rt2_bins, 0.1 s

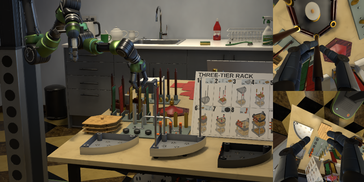R 402 -400 360, 0 0 -100, -49 87 0, 45, tips 0 -31 145, 12 31 147, -12 31 147. L 557 53 133, 4 3 -100, 66 75 5, 2, tips 0 9 143, 12 -10 146, -12 -10 145. Base. Camera 1209 -2120 639, -29 93 -22, 96 29 -2

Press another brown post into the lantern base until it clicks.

0 128 128 128 128 128 128 164 128 128 128 128 128 128 128 128 128 128 128 126 128 128 128 255 128 128 128 128 128 128 128 128 128 128 128 128
